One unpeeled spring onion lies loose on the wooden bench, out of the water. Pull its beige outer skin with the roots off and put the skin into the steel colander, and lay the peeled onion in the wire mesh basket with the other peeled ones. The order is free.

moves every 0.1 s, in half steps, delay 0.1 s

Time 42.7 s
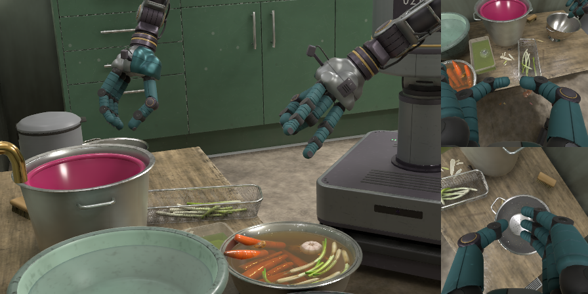C518 R423620719475585454406489532032t500468732i537528735m500529735r463529735e499455723 L538609639420560496495500600022t500527708i537336707m500477711r463336707e683488597

hold
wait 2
R500496502 L500498502
L498498502
hold
hold
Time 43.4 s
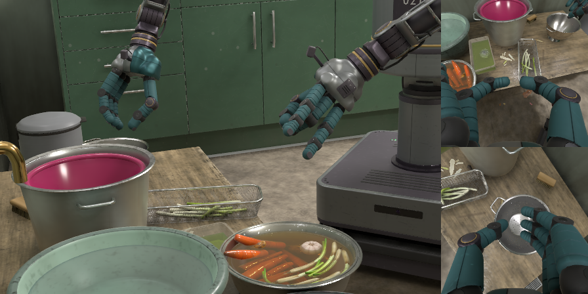C518 R422621719475585454406489532032t500468732i537528735m500529735r463529735e499455723 L537609639420560496495500600022t500527708i537336707m500477711r463336707e683488597

hold
Rt500498501i500504501m500502501r500504501
R502496500t500480506i500528507m500520505r500528507
Rt500449508i500572504m500549507r500571504
Rt500431503i500609484m500566502r500608484
Rt500435495i500594475m500562495r500593474
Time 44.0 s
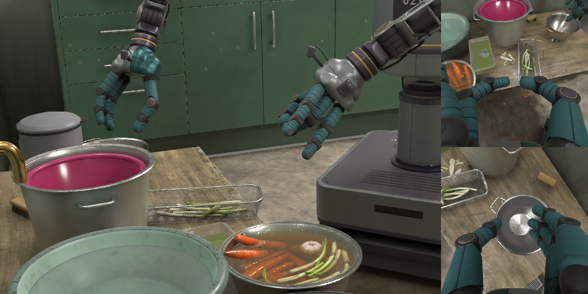C518 R422621719474585454406489532118t500427741i537597740m500573742r463597740e499455723 L537609639420560496495500600022t500527708i537336707m500477711r463336707e683488597

Rt500458493i500556475m500544493r500556475
Rt500476494i500521486m500523495r500524485
Rt500487496i500515488r500515489
Rt500490497i500513490r500511491
Rt500499498m500500499r500508493
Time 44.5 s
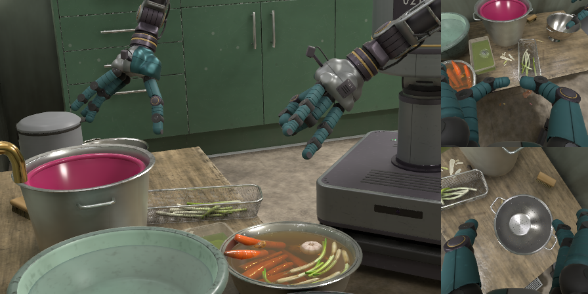C518 R422621719474585454406489532202t500382733i537661709m500616735r463660710e499455723 L537609639420560496495500600022t500527708i537336707m500477711r463336707e683488597

R508496501498498500500t500510499i500503497m500494499
R516496498t500512500m500489500
R526496496498496500500t500511500m500489500
R533496491498496500500t500508500m500489500
R539496492496494500500t500506500m500489500r500501500e503502492
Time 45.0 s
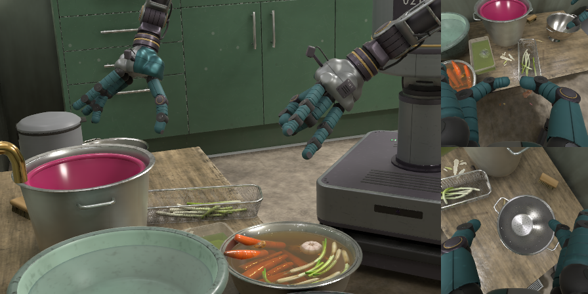C518 R427621718476585453405489530179t500395733i537659711m500602735r463663707e499454723 L537609639420560496495500600022t500527708i537336707m500477711r463336707e683488597

R545496488496494500500t500505499m500489499
R553498489496492498500t500506499m500489499
R558498485494490497500t500507500m500489500
R562500486494490497500t500508500m500487500
R566502486494490497500t500508500m500487501e503508492
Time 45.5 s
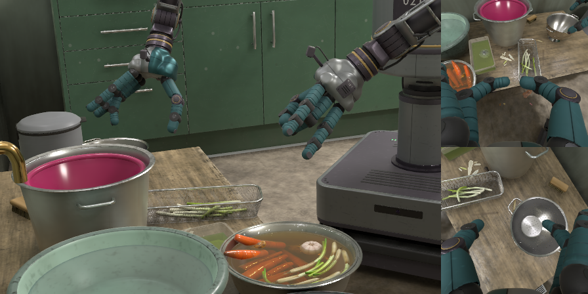C518 R438621715478583449403490524156t500403732i537659711m500587734r463664706e500453721 L537609639420560496495500600022t500527708i537336707m500477711r463336707e683488597

R570502485494490495500t500509500m500488500
R570504483494488495500t500509500m500488500
R566504482492488495500t500509500m500488500
R566504482492488495500t500509500m500488500
R566506484494490495500t500510500m500488500
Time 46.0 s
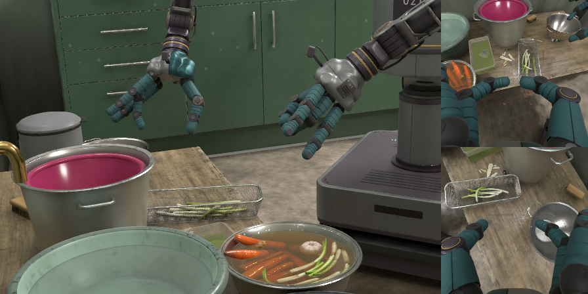C518 R457623710485581443401493515121t500416732i537659711m500566735r463664707e500453719 L537609639420560496495500600022t500527708i537336707m500477711r463336707e683488597

R566508482494490497500t500510500m500488500e505520488
R566510480494490497500t500511500m500488500
R566512480494488497500t500510500m500488495
R564516480494488495500t500509500m500488488
R562520480494488495500t500511500m500489482
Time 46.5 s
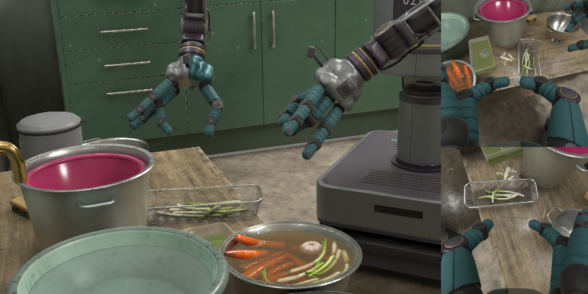C518 R474626705492578438400494506087t500430732i537659711m500546729r463664707e501456717 L537609639420560496495500600022t500527708i537336707m500477711r463336707e683488597

R558524477494490497500t500512500m500488482
R557528475494490497500t500512500m500489488
R549538474494490497500t500512499m500490494e511554491
R537544471494490497500t500512492m500492498
R523552472494490497500t500512485m500494499
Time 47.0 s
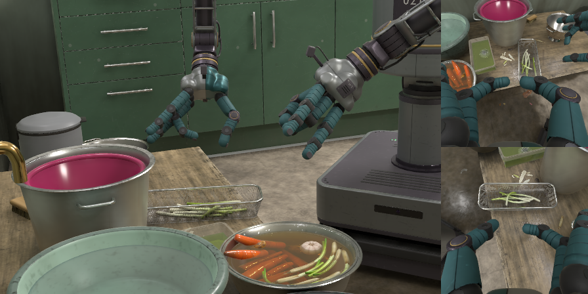C518 R486636699499575434400497498054t500447731i537659711m500529711r463664707e503467715 L537609639420560496495500600022t500527708i537336707m500477711r463336707e683488597

R507556471494490497500t500511482m500496500
R492556475496492500500t500511482
R482550476t500510489
R478542482t500508495
R477536484502502502500t500506499
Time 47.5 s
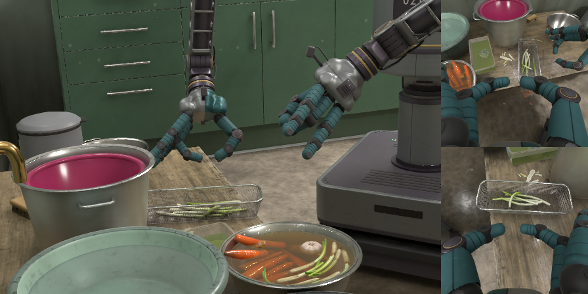C518 R485649692505573431400498491033t500464708i537659711m500525711r463664707e506480718 L537609639420560496495500600022t500527708i537336707m500477711r463336707e683488597

R479528486t500505501
R479522488t500504501e512530497
R483516492m500498499
R487512493t500501500m500499500
R492506497m500499499
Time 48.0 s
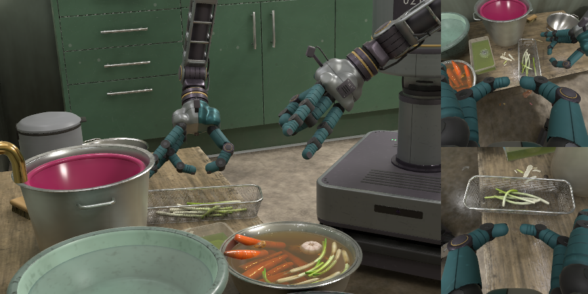C518 R480656689505573432400499491026t500471708i537659711m500524710r463664707e508490720 L537609639420560496495500600022t500527708i537336707m500477711r463336707e683488597

Rt500502500i500506494m500501500
hold
Ri500504496
hold
Ri500504496
Ri500504496
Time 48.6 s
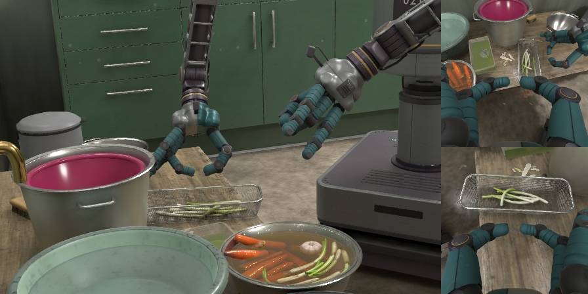C518 R479657689504573432400498492025t500472708i537657713m500525710r463664707e509490719 L537609639420560496495500600022t500527708i537336707m500477711r463336707e683488597

R500496500i500504496
Ri500504496
Ri500504496
R502496500i500504497
Ri500505495
hold
R498498498i500506494
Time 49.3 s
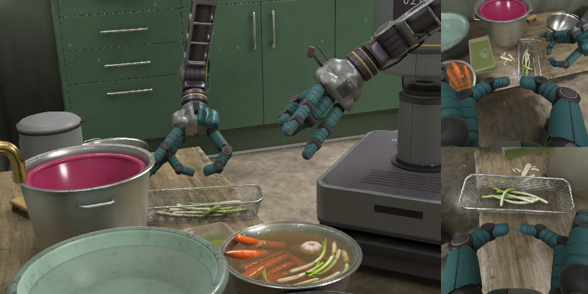C518 R479657689504573432400498492025t500472708i537655715m500525710r463664707e509490719 L537609639420560496495500600022t500527708i537336707m500477711r463336707e683488597

R492502495498500500500i500507494
R485506491496500500500i500507494
R477508488494500499500i500506495
R471510483494500501500
R469512483494502501500i500506494
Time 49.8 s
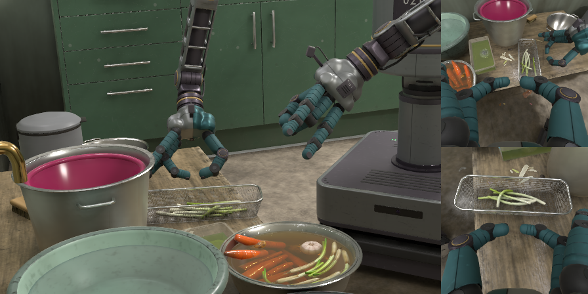C518 R475659686505571430400499491025t500472708i537655714m500525710r463664707e510496723 L537609639420560496495500600022t500527708i537336707m500477711r463336707e683488597

R467514483494502501500i500506494
R467516483494502501500i500506494
R469516483494502501500i500507494
R477518488i500507494
R486518495
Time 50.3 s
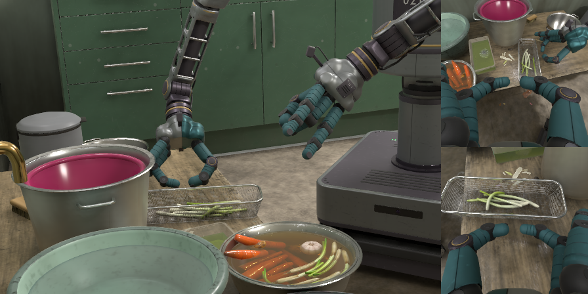C518 R467664682506567426400500491025t500472708i537656714m500525710r463664707e514506729 L537609639420560496495500600022t500527708i537336707m500477711r463336707e683488597

R494516497i500506494
R498512500i500506494
hold
Ri500507494r500498501
R502496500i500507494
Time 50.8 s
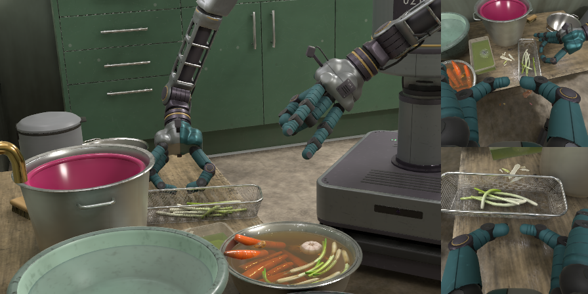C518 R466668681504567426400498492025t500472708i537657713m500525710r463664707e517512733 L537609639420560496495500600022t500527708i537336707m500477711r463336707e683488597

Rr500502498
Ri500504496r500502498
Ri500503497r500501499
Ri500503497
Ri500505495
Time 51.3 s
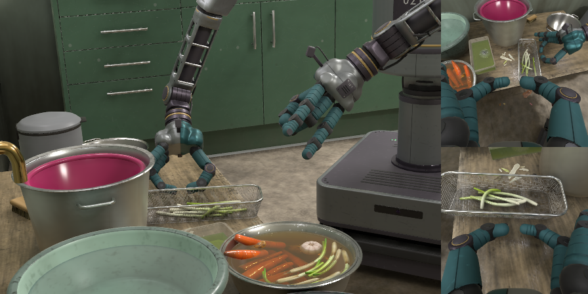C518 R466668681504567426400498493025t500472708i537661710m500525710r463664706e516512732 L537609639420560496495500600022t500527708i537336707m500477711r463336707e683488597

hold
R500498500
R500502502
R502504504r500499501
R505500507r500498502
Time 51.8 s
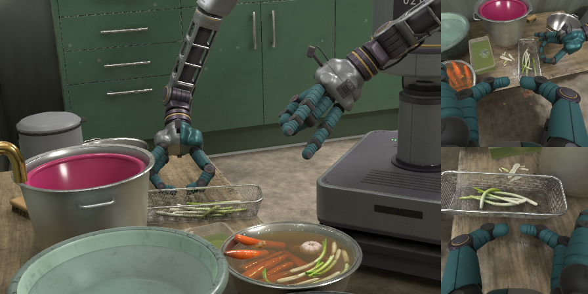C518 R465668681504567426400497492025t500472708i537661710m500525710r463665705e517513733 L537609639420560496495500600022t500527708i537336707m500477711r463336707e683488597

R509498511
R515498515
R520498522e502502500
R524496524
R528496525
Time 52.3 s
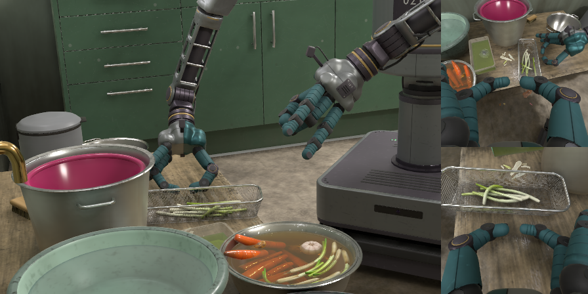C518 R468669685503568426400496492025t500472708i537661710m500525710r463665706e516511733 L537609639420560496495500600022t500527708i537336707m500477711r463336707e683488597

R532496525
R534496525r500498502
R536496524
R534498519r500498502
R533498517
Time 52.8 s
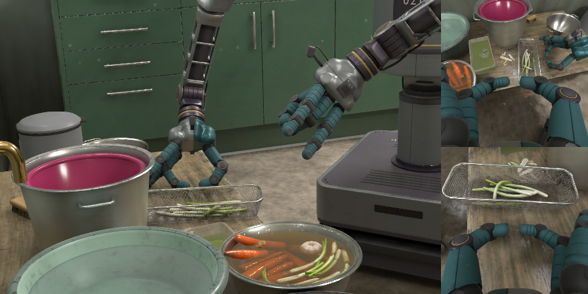C518 R477669691503568426400496493025t500472708i537661710m500525710r463665706e514507732 L537609639420560496495500600022t500527708i537336707m500477711r463336707e683488597

R529496515
R525496512r500497503
R517496508
hold
Rr500499501
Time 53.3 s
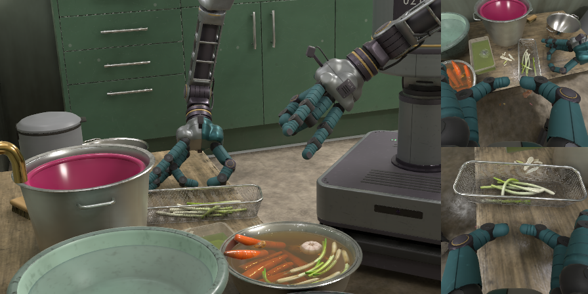C518 R481669693503568426400496493025t500472708i537661710m500525710r463665706e513506732 L537609639420560496495500600022t500527708i537336707m500477711r463336707e683488597

Rr500497503
hold
R506498501
R514498505e507506495
R525498508
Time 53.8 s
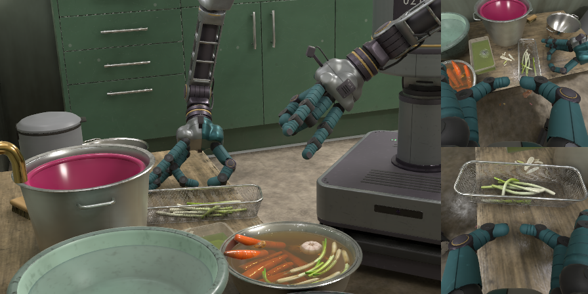C518 R481669693503568426400497492025t500472708i537661710m500525710r463665706e513506732 L537609639420560496495500600022t500527708i537336707m500477711r463336707e683488597

R537498512r500497502
R543496510r500498502
R547496509r500501499
R550496507500500498500r500501499
R548496505r500501498
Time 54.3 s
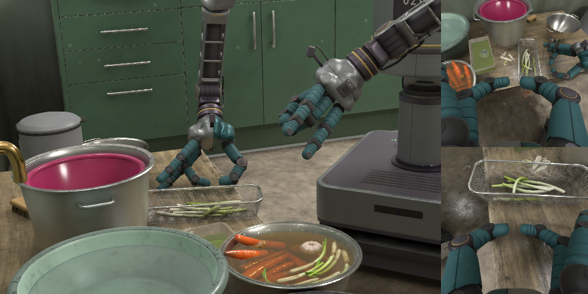C518 R493669696503568427400497493025t500472708i537661710m500525710r463662708e512504730 L537609639420560496495500600022t500527708i537336707m500477711r463336707e683488597

R548496503r500504496
R548496501r500505495e505504488
R550496499e505506490
R550496499r500506494e505504490
R549496497r500504497e505506492
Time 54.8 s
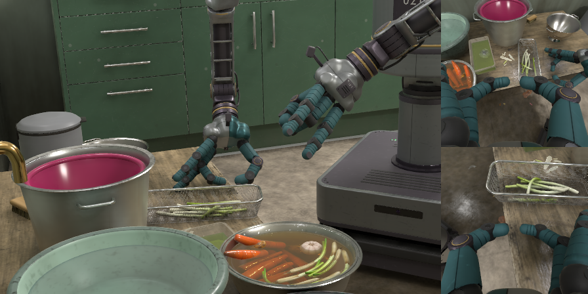C518 R504669696503568427400497493025t500472708i537661710m500525710r463661709e512503728 L537609639420560496495500600022t500527708i537336707m500477711r463336707e683488597

R549496497r500504496e505506492
R549498495e507506491
R549496495r500501499e505506490
R545496494e505506492
R536496497e505506492
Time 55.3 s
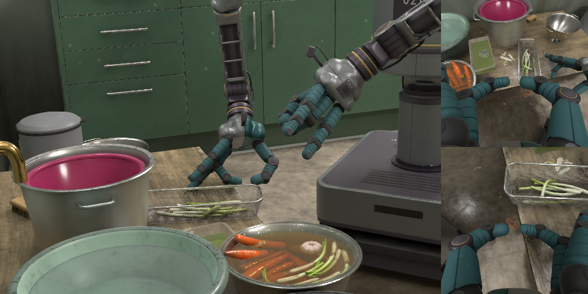C518 R516669695503568427400498493025t500472708i537661710m500525710r463665706e513503726 L537609639420560496495500600022t500527708i537336707m500477711r463336707e683488597

R524492496
R512478499
R496462500500500500500
R482448504506504499500
R470446503512508497500
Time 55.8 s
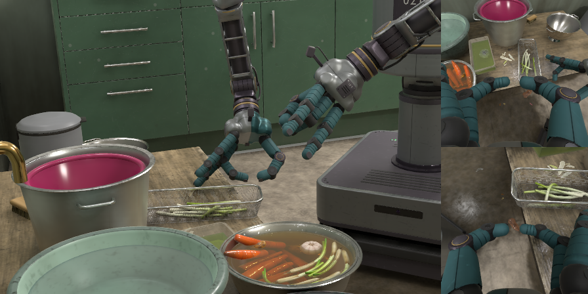C518 R519664694503568427400497494025t500472708i537661710m500525710r463665706e512500724 L537609639420560496495500600022t500527708i537336707m500477711r463336707e683488597

R460452502522514496500
R453462504529518495500
R449470503533520495500e499416430
R447478505532520497500
R445486503534522497500
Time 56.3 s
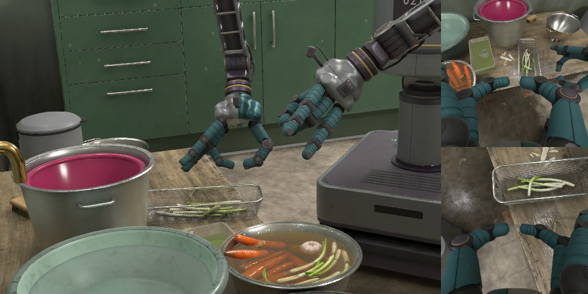C518 R508655696496582444400501509025t500472708i537661710m500525710r463664706e507479712 L537609639420560496495500600022t500527708i537336707m500477711r463336707e683488597

R443490503534522497500
R444496501534522497500
R443502503534520497500
R444506501536520497500
R445510503536522497500
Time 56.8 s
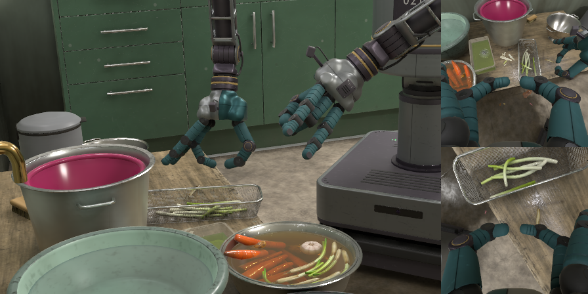C518 R493656698491596473404499530025t500472708i537661710m500525710r463664706e511464698 L537609639420560496495500600022t500527708i537336707m500477711r463336707e683488597

R448516501536522499500 L502496502
R450522501534522499500
R452528497532518499500
R454528500528516501500
R464526501516510502500
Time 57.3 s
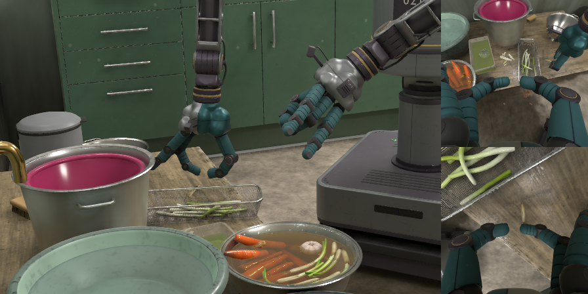C518 R480663700492600503411491545025t500472708i537661710m500525710r463664706e508467704 L537609640420560496495500600022t500527708i537336707m500477711r463336707e683488597

R478520500
R490512503
hold
hold
hold
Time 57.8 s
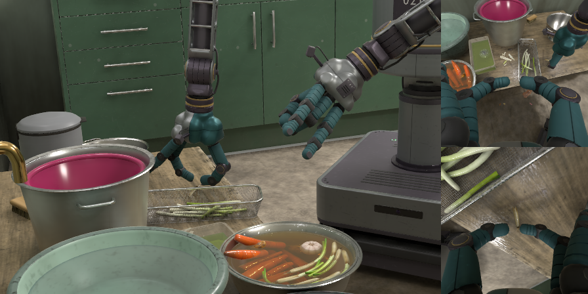C518 R477667700492599505412490546025t500472708i537661710m500525710r463664706e507471708 L537609640420560496495500600022t500527708i537336707m500477711r463336707e683488597

R496502500500496502500
R490510497500494500500e498524518
R486518495500492500500e495534534
R484522496498492500500e494538538
R490524497498494500500
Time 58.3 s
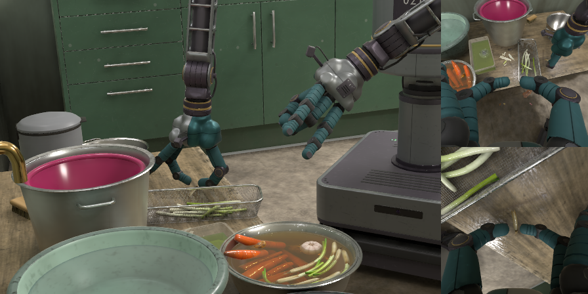C518 R475670699492600505410490542025t500472708i537661710m500525710r463664706e507476712 L537609640420560496495500600022t500527708i537336707m500477711r463336707e683488597

R494524497
R498518498
R500514498498498502500
R500508500
R498508502
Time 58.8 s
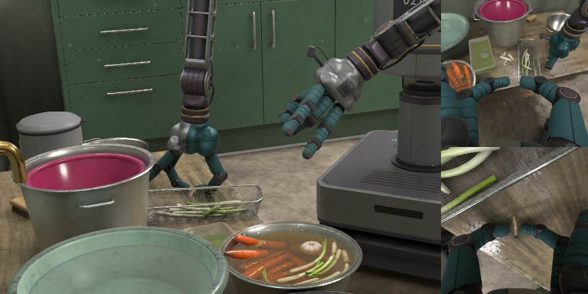C518 R474674698492600504409491540023t500474706i537661710m500525710r463664706e506481716 L537609640420560496495500600022t500527708i537336707m500477711r463336707e683488597

Rt500498503
Rt500497504
hold
R498502502t500497505
R498496502t500497505
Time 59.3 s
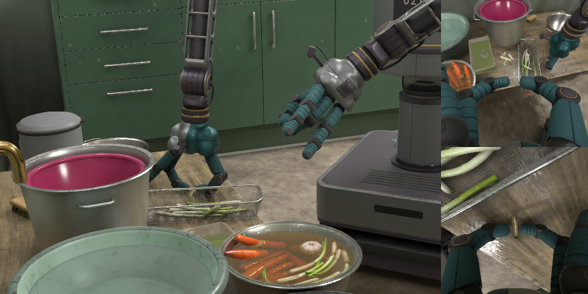C518 R474674698492600503409492540023t500474706i537661710m500525710r463664706e506481717 L537609640420560496495500600022t500527708i537336707m500477711r463336707e683488597

R498492500t500502503i500504497m500495501
Rt500504501m500495500
R500498498t500505500m500495500
Rt500505500m500495500
Rt500504500m500495500
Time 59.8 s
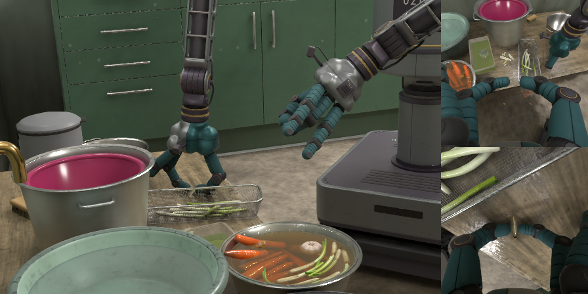C518 R474674698492600504409491540014t500477708i537664707m500520711r463664706e506480716 L537609640420560496495500600022t500527708i537336707m500477711r463336707e683488597

Rt500503500m500495500
Rt500504500m500495500
R502496502t500504500m500495500
Rt500504500m500495500
Rt500499500m500499500
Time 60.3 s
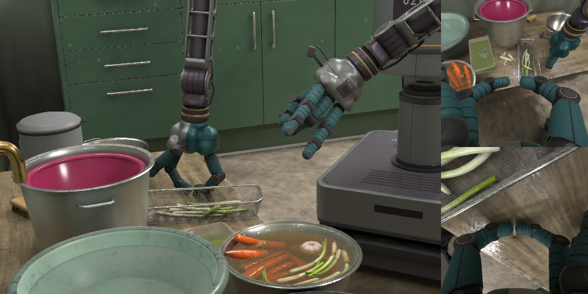C518 R474674698491600504409491540003t500482708i537664707m500513711r463664706e507480715 L537609640420560496495500600022t500527708i537336707m500477711r463336707e683488597

Rt500500499i500497502m500497498r500497503
R502498502t500501498i500490508m500495496r500490508
Rt500502498i500490508r500490508
Rt500503499i500490508r500490508
Ri500490507r500490507
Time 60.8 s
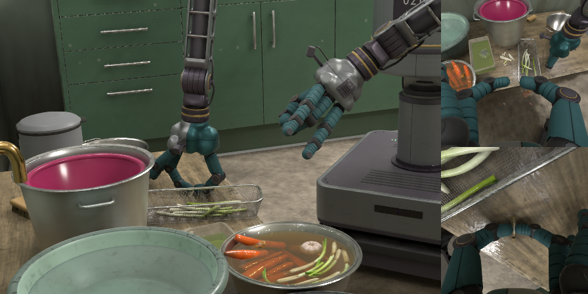C518 R474674698491600504409491540003t500482707i537654715m500512710r463654715e507480715 L537609640420560496495500600022t500527708i537336707m500477711r463336707e683488597

Ri500490507r500490507
Ri500489507m500495498r500489507
Ri500489507r500489507
R502488500i500490506r500489506
R502478500i500491505r500491505
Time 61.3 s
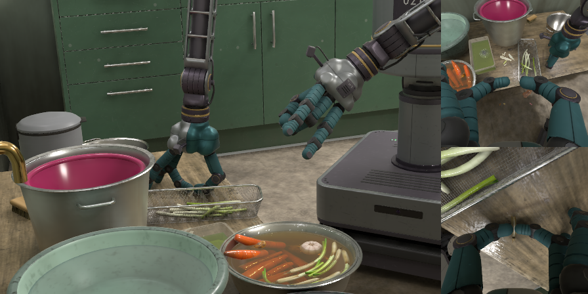C518 R474674698491600504409491540003t500482708i537639724m500513711r463640725e507480715 L537609640420560496495500600022t500527708i537336707m500477711r463336707e683488597

R500470500
R500466500
R502454500
R502440500
R502434498
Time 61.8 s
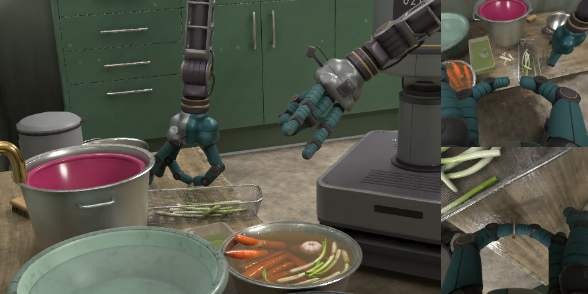C518 R474664699491600503409490540002t500482708i537632728m500512711r463633728e505469711 L537609640420560496495500600022t500527708i537336707m500477711r463336707e683488597

R502440500 L502496500
R504462500
hold
hold
hold
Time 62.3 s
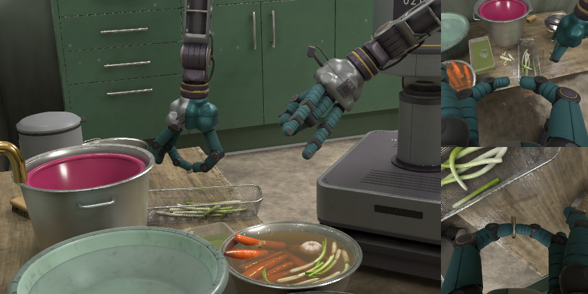C518 R474657698491600504409490540002t500482708i537632728m500512711r463633728e505461710 L537609640420560496495500600022t500527708i537336707m500477711r463336707e683488597

hold
R508476499
R514456499e504464480
R512432497e507438473
R510422499e504430484
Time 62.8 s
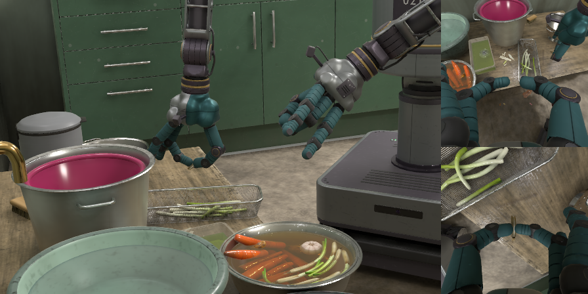C518 R475650698491600503409490540002t500482708i537632728m500512711r463633728e506454705 L537609640420560496495500600022t500527708i537336707m500477711r463336707e683488597

R495410506500496504500e508420481 Le498500502
R481406514497490508500e517420469
R460412520497486512500e521432468
R439424526497484514500e516456477
R421440533495484516500e507476493
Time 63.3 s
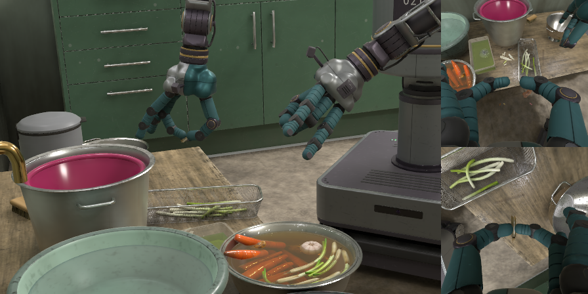C518 R467628701482598498407484533002t500482708i537632728m500512711r463632728e512435695 L537609640420560496495500600022t500527708i537336707m500477711r463336707e683488597

R412456538495484516500
R404470539494484518500
R400478537494484518500
R398490537492484517500e486540519
R398498537492484519500e481554526
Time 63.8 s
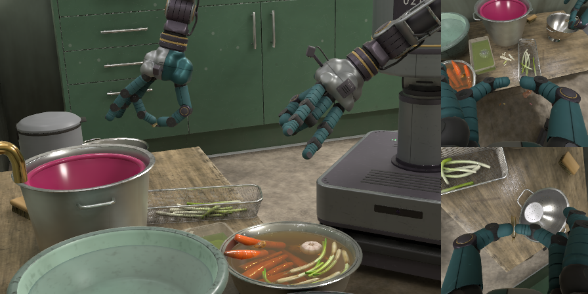C518 R445622709472595490406474521002t500482708i537632728m500512711r463632728e510435697 L537609640420560496495500600022t500527708i537336707m500477711r463336707e683488597

R400510535492484521500e481568528
R401518531492484521500e483578533
R401528531492484521500e484592537
R405538527492486519500
R416554522492486519500
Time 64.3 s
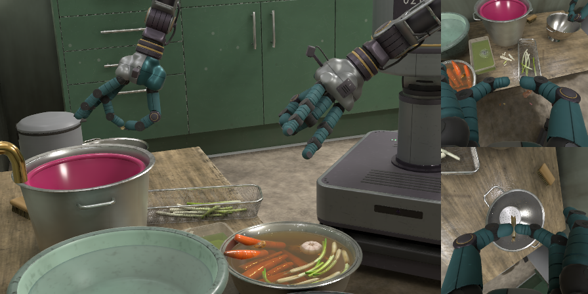C518 R419627717461590479408463509002t500482708i537632728m500513711r463632728e504450708 L537609640420560496495500600022t500527708i537336707m500477711r463336707e683488597

R420560517492488519500
R437568510
R450570501
R467564493
R479558492
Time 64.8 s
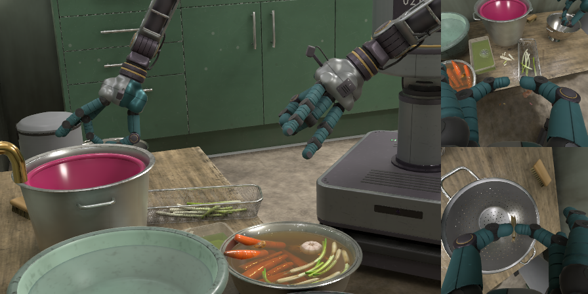C518 R402644720457586473410457504003t500482708i537632728m500513711r463632728e503476722 L537609640420560496495500600022t500527708i537336707m500477711r463336707e683488597

R487544493
R493534493t500502499m500496497r500499500
R496518496t500501500m500499499
R498506498500500504500t500499500m500501500r500501500
Rt500498500m500502500r500501500
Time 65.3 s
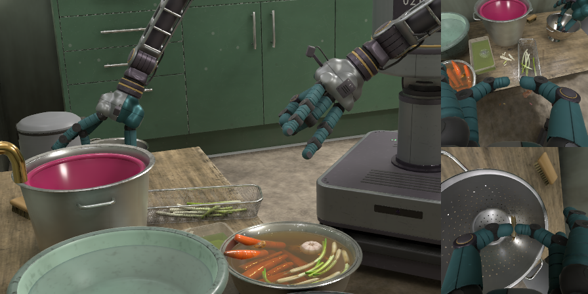C518 R399654719456585473411455505003t500482708i537632728m500513711r463631729e507492728 L537609640420560496495500600022t500527708i537336707m500477711r463336707e683488597

R502496498t500497500m500503500
Rt500494500i500512493m500507500r500511493
Rt500492500i500519488m500510500r500521487
Rt500494500i500521487r500523485
Rt500497500i500516489r500518487
